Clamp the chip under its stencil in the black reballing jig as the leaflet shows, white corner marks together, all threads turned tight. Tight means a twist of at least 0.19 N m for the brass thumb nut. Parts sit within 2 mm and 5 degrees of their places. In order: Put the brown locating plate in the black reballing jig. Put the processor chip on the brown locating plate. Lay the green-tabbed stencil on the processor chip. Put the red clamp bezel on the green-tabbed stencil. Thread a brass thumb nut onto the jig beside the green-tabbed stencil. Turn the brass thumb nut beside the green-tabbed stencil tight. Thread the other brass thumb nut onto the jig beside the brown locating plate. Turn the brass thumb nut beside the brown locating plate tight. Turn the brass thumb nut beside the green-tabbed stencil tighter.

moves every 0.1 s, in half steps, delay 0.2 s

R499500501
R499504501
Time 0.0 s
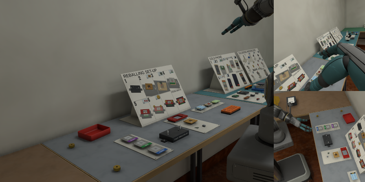C513 R596506534436556552557489581081t513490603i518589604m503590605e597492411

R500514503e500514500
R500528503e500530500
R500546503e500546500
R499560501e501554499
R499568501e504556499
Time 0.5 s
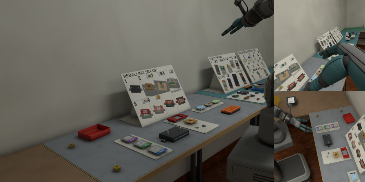C513 R597508534436556553557489581081t513490603i518589604m503590605e598493411

R499566501e504556499
R500562503e503556500
R500558503e500556500
R499556501e499556501
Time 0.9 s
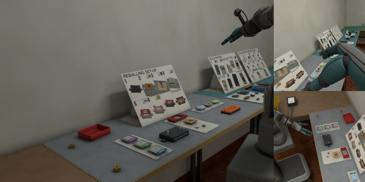C513 R597519534436556553557489581081t513490603i518589604m503590605e598504411

R499556501e500556500
R499554501e500556500
R499554501e500556500
R500554503e499556501
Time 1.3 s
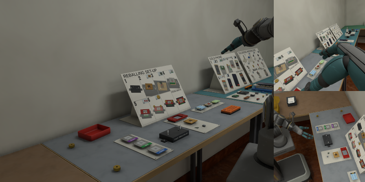C513 R597527534436556553557489581081t513490603i518589604m503590605e598511411

R500554503e499556501
R500552503e499556501
R499544501e496556501
R499530501e496544501
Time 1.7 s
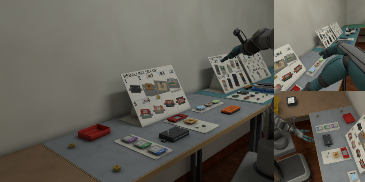C513 R597536534436556553557489581081t513490603i518589604m503590605e598520411

R499516501
hold
hold
hold
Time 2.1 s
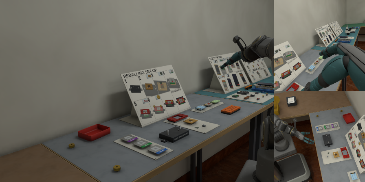C513 R596541534436556553557489581081t513490603i518589604m503590605e597527411

B502500495
B507501481
B514502463
B519503448
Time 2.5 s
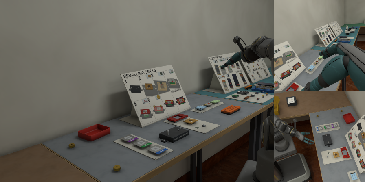C513 R597542535436556553558489581081t513490603i518589604m503590605e597527412

B521503441
B520503445
B515502458
B508501477
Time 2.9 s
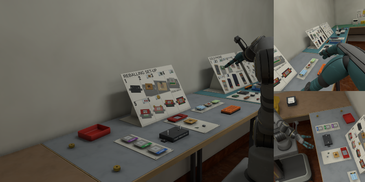C513 R605542541445556562569489572081t513490603i518589604m503590605e589527418

hold
hold
hold
hold
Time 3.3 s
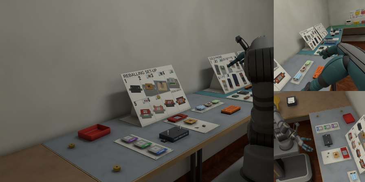C513 R609542543448556565573489568081t513490603i518589604m503590605e584527422

hold
Ri499500500m500489500
Ri497500500m500467492
Ri496500500m501452473
Ri496500500m502460461
Rm502480466
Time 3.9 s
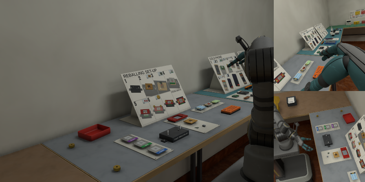C513 R609542543448556565573489568080t513490603i517589604m503576604e584527422

hold
hold
hold
R499502504
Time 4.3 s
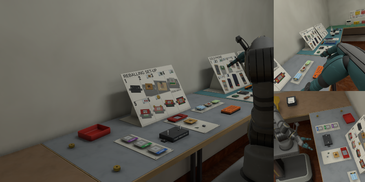C513 R609542543448556565573489568060t513489603i513588604m505537564e584527422

R495510514
R487528533497498498500
R476556556495496497500
R462588580492496494500e537468562
R444620595488496492500e546464585
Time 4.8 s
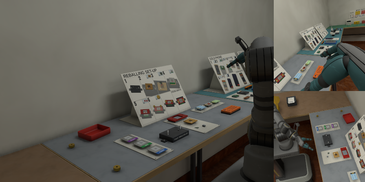C513 R608544545448557564573490568060t513490603i513588604m505537563e586526425

R427650595484496491500e551466603
R410672584481496492500e556472616
R400684564480496491500
R395686539478496490500
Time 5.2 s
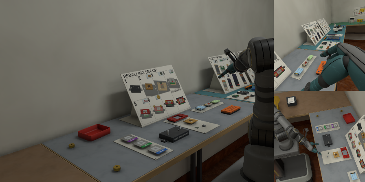C513 R601559558449562560571491570060t513489603i513588604m505537563e592521435

R397674516476496489500
R407652494476496489500
R424620484480498491500
R446582483485498494500
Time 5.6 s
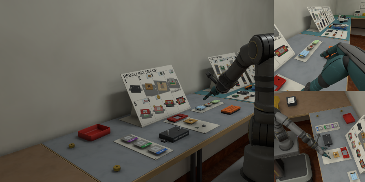C513 R586588566451571551569496573060t513489603i513588604m505537563e600519454

R469546488491498496500
hold
hold
hold
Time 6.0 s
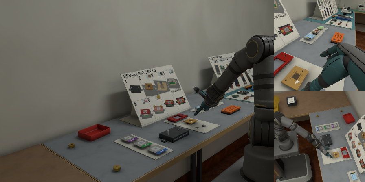C513 R575604563453577543568500574060t513489603i513588604m505537563e603521465

R500500500
hold
R498506503t500503501i500496501
R485520514500502500500t500505501i500495501
R473536525t500504501i500495500e520522562
R462552534500504500500t500505500i500498499
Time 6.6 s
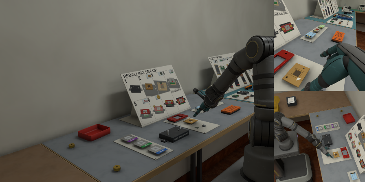C513 R575605563453578543567500574059t513490603i513586605m505537563e603521466

R459560538t500505500i500501499
R463558533i500502498
R470546526i500503498
R481530516
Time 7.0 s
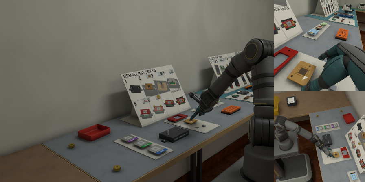C513 R570612567454578543569500573048t513497604i513577607m505537563e606525477

R492514509t500504501i500501500
Rt500501500
Ri500499500
hold
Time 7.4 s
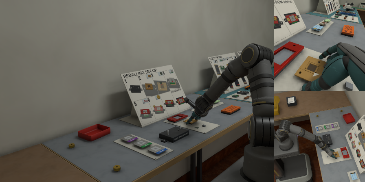C513 R566618571454578543569500573047t513499605i513580605m505537563e606530485

Rt499500500i500501500
R500498500t500505500i500496500
Ri500490500
R503496499
Rt500504500i500497500
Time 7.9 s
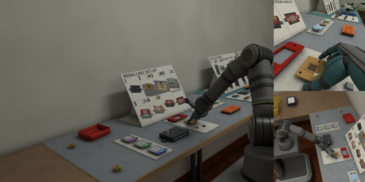C513 R566618571454578543569500573043t513502605i513577606m505537563e607530485

R500482500t500502500
R498462499t500510500i500492500m500500498
R488440482500502500500t501516500i501483499m500500497
R473428457t501519499i501480498
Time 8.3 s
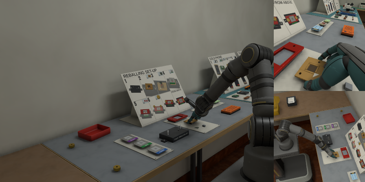C513 R567617570454578543569500573038t513505604i513573606m505537563e606530484

R454440422500502500500t501520498i502480497m500500497
R436462392500502500500m500500497
R424486370
R418496361500502500500m500500497
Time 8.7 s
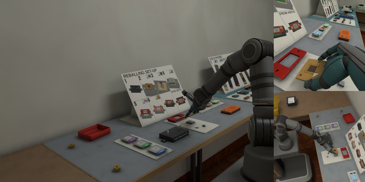C513 R561606561455577544570500572035t513506605i513571606m506537558e602523471

R420500362498502499500
R426502371498504499500
R439506395m500500498
R455510421
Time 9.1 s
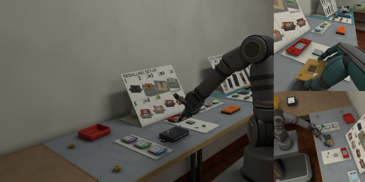C513 R550606542455577545570500571035t513506605i513571605m506537556e598520462

R472510452
R485506475500500500500t502520498m500501498
hold
hold
